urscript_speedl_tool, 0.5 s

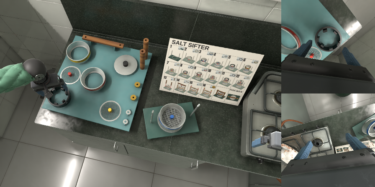R 464 783 109, 0 100 0, -97 0 24, 110. L -409 952 400, 0 100 0, -97 0 -25, 101. Camera 1088, 0 93 38, 100 0 0

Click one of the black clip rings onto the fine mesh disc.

speedl(in_tool([0.000, -0.001, 0.000, 0.00, 0.00, 0.00]), a=5) # right
rq_move(0) # right
speedl(in_tool([-0.001, 0.000, 0.069, 0.00, 0.00, 0.00]), a=5) # left
rq_move(22) # left
